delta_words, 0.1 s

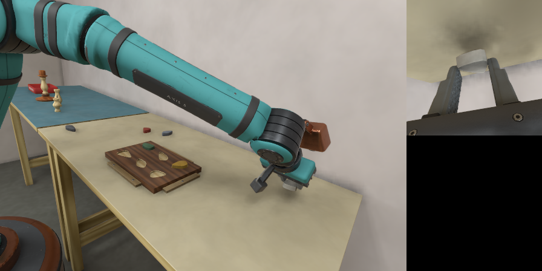R 263 281 490, 50 70 50, -71 -1 71, 34. Camera 327, 3 34 94, 100 -9 0

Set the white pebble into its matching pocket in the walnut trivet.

R left 51 up 18 away 14 cw 10 close 3
